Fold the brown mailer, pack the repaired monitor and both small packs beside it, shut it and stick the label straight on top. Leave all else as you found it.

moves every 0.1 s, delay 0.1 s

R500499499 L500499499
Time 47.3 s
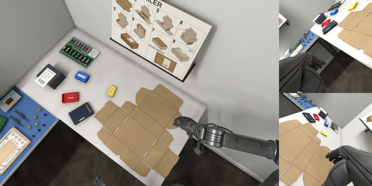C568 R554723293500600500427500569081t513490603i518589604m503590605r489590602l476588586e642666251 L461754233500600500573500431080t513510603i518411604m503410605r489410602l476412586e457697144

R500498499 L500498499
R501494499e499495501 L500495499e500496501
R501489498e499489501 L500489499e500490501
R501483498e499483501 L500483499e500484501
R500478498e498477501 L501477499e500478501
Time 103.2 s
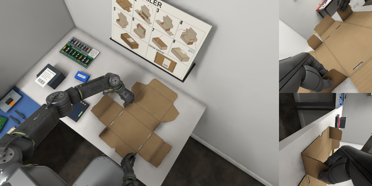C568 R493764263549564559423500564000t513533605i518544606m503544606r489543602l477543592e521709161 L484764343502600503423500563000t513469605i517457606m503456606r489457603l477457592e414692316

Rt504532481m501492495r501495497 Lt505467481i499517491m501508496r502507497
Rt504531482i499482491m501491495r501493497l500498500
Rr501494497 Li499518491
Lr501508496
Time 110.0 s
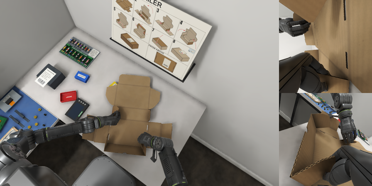C568 R507769282495599491415501553000t503536602i516538602m503548606r491538600l477541592e540693211 L467770324526562574407495536000t499470603i518460605m502459604r489453604l477461591e368716280

hold
hold
Lt521465482i499513493r502511495
Rt517529483
R498502498 L501504498499503500500t522465482i499512494
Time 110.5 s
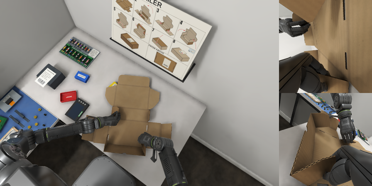C568 R507769282495599491416501553000t504537602i516539603m502548607r491538600l477541592e540693211 L467770324525562574407495536000t499470603i517462604m503459604r489453604l478461591e368716280

R499502494500501501500 L506503499499505500500
R499501491500502501500 L510501501499507499500t523464482r501511494
R500501488500503501500 L513499503498508499500
R499501488 L514498504498508499500
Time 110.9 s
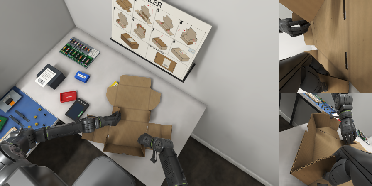C568 R507769281495599491416500555000t505537602i516539603m502548607r491538600l477541592e541693208 L469770324529562573409495540000t500470603i517461604m503459604r489453604l478461591e369715284

R499501487500502501500 L514498504498508499500t523464481m501504498
R499501487500503501500 L514498504498508499500
R500500486t515529484i500487493 L514497504498508499500
R500500486500503500500 L514497504499508499500
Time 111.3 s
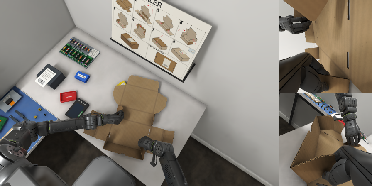C568 R507768277494599491418500557000t506537602i517542604m502548607r491538600l477541592e543692204 L474769326535562570412497547000t502470603i517462604m504459604r489454603l478461591e372712292

R500500486 L514497505499508499500t522465481m500505497r501509495
R499500486500503501500 L514497505499508499500
R499501486t514527484i499483491m503486492 L514496506499508498500
R500501486500502501500 L514496506499507498500
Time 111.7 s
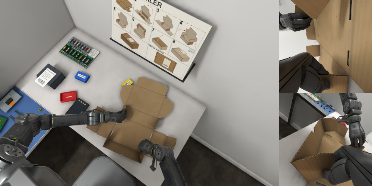C568 R507768272495600492420501560000t507538602i517544604m502548607r491536599l477541592e544691199 L479767327542562567416498555000t506469604i517461604m504458605r488455602l478461591e376708300

R500500486500502501500t512526485i499481490m501485491r499503502 L514495506499507499500
R500501487500502501500m497483490 L512496505499506499500t514467482i499516492m500508496r502507497
hold
Rt510526485r500499499 Lt510469483i498519490m500509495l499498501
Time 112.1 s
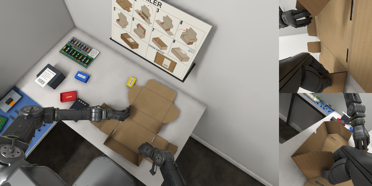C568 R507768269494599492421500562000t509538603i517545605m506548607r490538601l477541592e545691196 L484766329548561563421500561000t512467604i517458606m504456605r489455602l478463590e380703306

Rm499484491r501498499 Lt508470483
Ri499479489m500488493r500498499
hold
Rt507520490i499484492m500491495 Lt505477489i498515493m501507496r501505498l500498501
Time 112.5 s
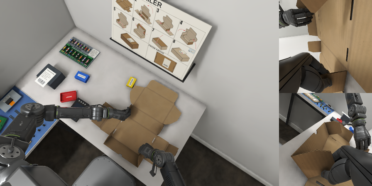C568 R507768268494599492422500562000t509539602i517545605m503545606r490537600l477541592e545690195 L484766329549561562421500562000t512467604i518458606m503457605r489456602l478463590e380703307

Rt502507498i500494498m502498499r500501500 Lt502492497i499505498m500502499r500502499l500499500
Rt500499500i499500500m502503501l500501500 Lt500501500i500499500m500499500r500499500
Rt500498500i499501500m501503501r500502500l500502500 Lt501501500i501499500m500499500l500498500
Rt500498500i499501500m501504501r500503500l500503500 Lt501501500i500498500m500498500r500498500
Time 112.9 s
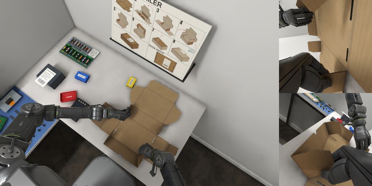C568 R507768268494599492421500562000t509537603i517547606m503545606r490537600l477541592e545691195 L484766329549562562421500562000t511469604i518456606m503455606r489455602l478463590e380703307

Rt500499499i500502499m501504500r500503500l500503500 Lt501501500i500498500m500498500r500497500l499497500
Rt501494501i500505500m501506500r500510501l499508500 Lt500505500i500492500m500494500r500494500l499490502
Rt502487501i500511500m500510499r500513501l501514500 Lt500510500i500486500m500489499r500490500l499482502
Rt502487501i500509500r500512501l500514500 Lt501510500i500488500m500489500r500490500l500483501
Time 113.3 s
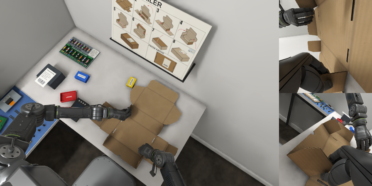C568 R507768268493599492421500562005t510533603i517550605m504551606r490544600l476547592e545691195 L484766329549562562421500562008t512472604i518452606m503451606r489450602l477457591e380703307

Rt502491501r500509501 Lt501506500i500493500m500493500l500488500
Rm499501500r500507501l500505499 Lr500497500l500494500
Rt501498501 Ll500497500
Rl500501500
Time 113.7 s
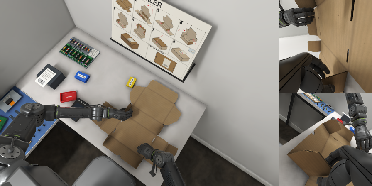C568 R507768268493599492421500562023t512522604i517558605m504558605r490556602l477559592e545691195 L484766329549562562421500562024t513480604i518442606m503443605r489442602l476442592e380703307

hold
hold
Lt500499500i499500500
R500498499501500499500 L499499498499500501500
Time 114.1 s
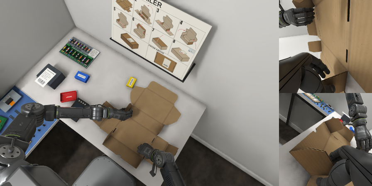C568 R507768268493599492421500562024t512521605i517558605m503557605r490557602l477560592e545691195 L484766329549562562421500562025t513480604i518442606m503442605r489442602l477441592e380703307

R500492498508499494500 L494495490491499506500
R499484496516498488500 L489492481483498512500e499476522
R498479493523498484500 L486492473476498517500e503469528
R496476490526497483500i501500500 L488494468473498519500e510468528
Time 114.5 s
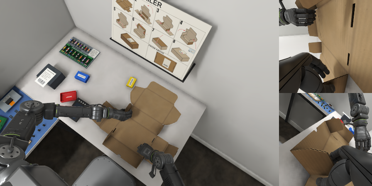C568 R508766268502600501421500561024t512521605i517558605m503557605r490557602l477560592e547688190 L482765326543571555420501561024t513479604i517442606m503442605r489442602l477441592e380697312

R494477487527497482500 L495498466471498520500
R492479483527497482500 L504502466471497521500
R490484480527497482500 L514506469471497521500
R489488477527497482500 L521509472471497521500
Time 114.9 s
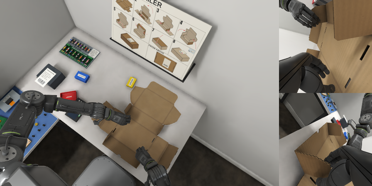C568 R506759264521593530419499559024t512521605i518558605m503557605r490557602l477560592e545688176 L480765315523592531418501558024t513479604i517442606m503442605r489442602l477441592e388691319

R488493475527497481500 L525511475471498521500
R489496475525497482500 L526511477472498519500
R492499481518498486500 L520507482479498513500
hold
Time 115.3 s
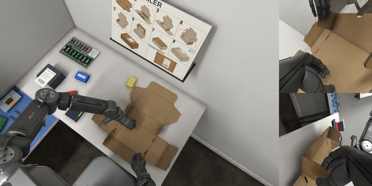C568 R503756258536575555417499556024t512521605i518558605m503557605r490557602l477560592e536693159 L487770306500600501417499556024t513479604i517442606m503442605r489442602l477441592e405693318

R497500495505499496500
hold
hold
hold
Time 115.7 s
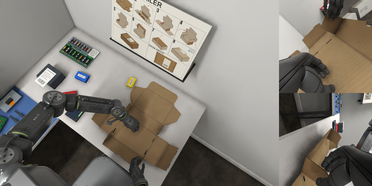C568 R503756256539569560416500555024t512521605i518558605m503557605r490557602l477560592e534694156 L489770304496600494416500555024t513479604i517442606m503442605r489442602l477441592e407693317

hold
R501505503t500502500r499498500l500497500 L499504499
R503510506501501499500t501508498i499498499m500498499 L499508500
R504514509t500503500i500498500m500498500r500499500 L499512500
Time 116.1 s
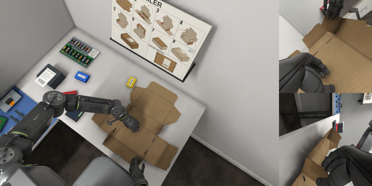C568 R503757257540569560416500555021t512523605i518557605m503557605r489556602l476558592e534695157 L489771304496600494416500555024t513479604i517442606m503442605r489442602l477441592e407694316

R505515509502501499500t500504499i500499500m500499500r500499500 L500513500
R505515509t501508498i500496500m500498500 L500511499
R505514509502500499500t500501500i500497500m500496500r500497500l500497500 L500509500
R503510506501500499500t500502501i500497500m500495500r500496500l500494500 L499509500
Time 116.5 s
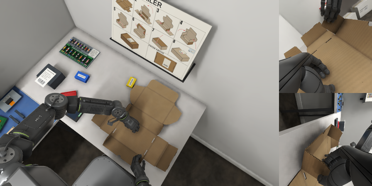C568 R505762260541568561417499556011t513530603i518554605m503554605r489555602l476556592e532699159 L490774304497600494416500555023t513479604i517443606m503444604r489442602l477441592e408696315

Ri500497500m500495500r500496500 L498510501
Rt500502500i500497500m500495500r500496500l501494500 L498511501m500498501
Rt500504500i500496500m500495500r500496500l501494500 Li501499500
Rt500505500i500496500m500495500r500496500l500494500 Lm500497502
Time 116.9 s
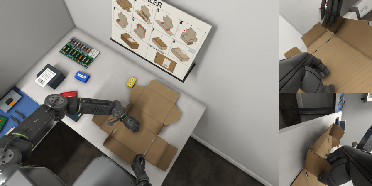C568 R505763261541567562417500556006t513530604i518550605m503548605r489550602l477549592e531700160 L490774304497600494416501555023t513479604i518443605m503444604r489442602l477441592e409696314

Ri500496500m500495500r500495500l500495500 Lt499500501
Rt500505500i500496500m500495500r500495500 Li500499500
Rt499500500i500496501m500499500r500495500 Lt499498500i500501500m500499501
Rt500500499i500496500m500500499 Lt500493498i499504499m500501500
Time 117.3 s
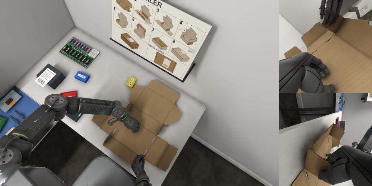C568 R505763261541567562417500556001t513532605i518546606m503545606r489544602l477544592e531700160 L490774304497600495416500555023t513479604i518443605m504444604r489442602l477441592e409696315

Rt500509498m500497499r500496500l500498500 Lt500494499
Rt502522491i499492495m501493497r500496500l500497500
R500500502t504533484i499487493m501490496r501497499 Lt500491498i500504499
Rt505535479i499484491m501490494r501494497
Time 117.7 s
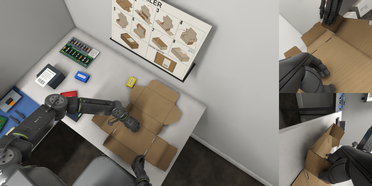C568 R505763261541567562417500556000t513534605i518544605m504544606r489543603l477541592e531700160 L490774304496600495416500555021t514478604i517446604m504443604r489442602l477441592e409696315

Rt505534480i498485492r502493497
Rt504534480r501494497 Lt500491499i500501500
R500499503498500502500i499486493 Lt500490498m500502501
R501498507492500505500r501493497 L498509499i500501500
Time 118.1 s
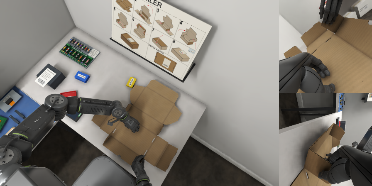C568 R505763261541567562417500555000t513534605i518544605m503543605r489543603l477541592e532700160 L490774304496600495416500555020t514478604i518448604m504443604r489442602l477441592e409696315

R504497512486500509500 L498508499
R507498516481499513500 Lt500493499
R509499517478499515500 Lt499498500i500498500
R510501518476499515500m501490495r502492496 Lt499502501i500496501m499498502
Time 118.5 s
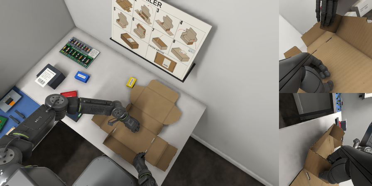C568 R507763264531581549416499555000t513534605i519544605m503543605r488543603l477541592e542693173 L490775304497600495416500555011t514471602i517450603m504446603r489443602l477441592e409696315

R511503518475499515500 Lt499503501i500495501
R511505518475499515500 Lt499504502i500496502
R513507518476499514500i498487494r503490495e515459570 Lt499506502i500495502m500497502
R515510518476500513500e504476556
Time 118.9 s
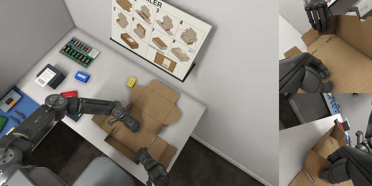C568 R509764269515595526415500552000t512534605i518543604m504544605r488543603l477541592e551679195 L490774304497600494416501555011t513471603i517448604m503446603r489442602l477441592e409696315

R514512518475500514500
R510514517475500515500
R505513516477499516500
R502509511484499511500t504532482m500489494r501492496 Lt499507502
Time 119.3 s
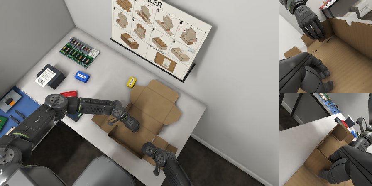C568 R513769273500600498415501552000t514535605i517545605m504544606r490542603l477541592e548680207 L490774304497600494416501555011t513471603i517448604m503446603r489442602l477441592e409696315

R500504507
R499502504
R499501503500501501500
Rt503533481r502491495
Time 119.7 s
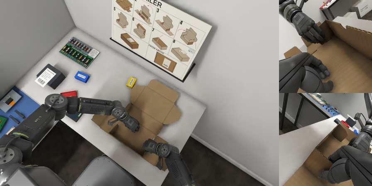C568 R513769274495599491414500551000t514534605i517544605m503543606r489542603l477541592e547682210 L490774304497600494416501554012t513471603i517448604m503446603r489442602l477441592e409696315

hold
R499501502
R498504500
R496508498
R494512495i500488494r503490495
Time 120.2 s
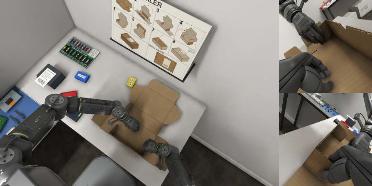C568 R513770274494599491414500551000t513534605i517544605m503543605r489542603l477541592e546683210 L490774304497600494416500554011t513471603i517448604m503446603r489442602l477441592e409696315

R492514493
R493518492 L498492502i500494501l500499500
R495521494t504534480i496486493m501491495r499496498 L499471507501501500500t500508502m500496502
R498520495 L500451515i500495501r500499500e488473520
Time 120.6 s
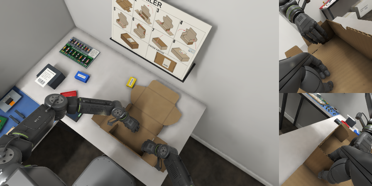C568 R511772273494599492414500551000t514534605i521544605m503542605r491541602l477541592e546685209 L489774305496600494416500555018t513475604i517445605m503444604r489442602l477440592e408695316

L498440523t500503500l500499500e486467522
L493450535501501499500m500499500
L489467549
R499510497 L485483560501501499500
